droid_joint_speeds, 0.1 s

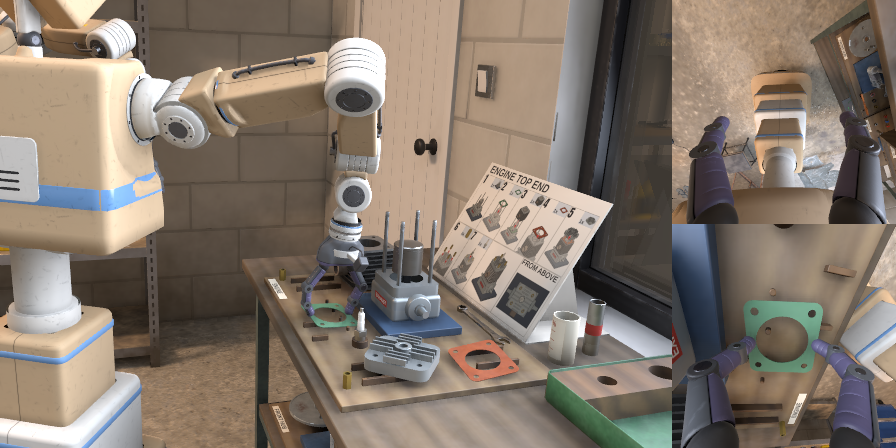R joints 30 111 -71 122 -44 4 -23, 145 -514 35, 0 14 -99, -59 80 11, 66, tips 0 -42 146, 0 41 146. L joints 117 -14 -91 91 -82 25 -73, 282 -30 212, 0 0 -100, 0 -100 0, 126, tips 0 75 146, 0 -74 147. Torso joints 493. Base. Camera -1009 -732 529, 95 18 -27, 19 -98 4

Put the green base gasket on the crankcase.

[0.01, 0.03, 0.02, 0.04, -0.01, 0.01, 0.02, 0.59, 0.000, 0.000, 0.000, 0.000, 0.000, 0.000, 0.00, 0.00, 0.00, 0.01, 0.00, 0.00, 0.00, 0.00, 0.000, 0.000, 0.000, 0.000, 0.000, 0.000, 0.000, 0.000, 0.000, 0.00]
